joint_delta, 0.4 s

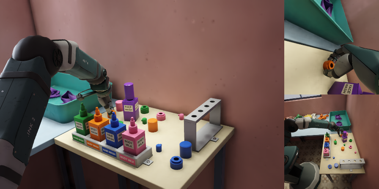R joints -30 47 71 23 -24, 684 362 818, 19 -17 -97, 65 76 -1, 32, tips 15 21 125, 24 68 125, 6 69 125. Torso joints 469. Base. Camera 7 -395 1269, 71 61 -35, 63 -78 -7

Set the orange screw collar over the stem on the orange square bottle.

R500491499509500484t500509498i499496499m501499500 B500500500
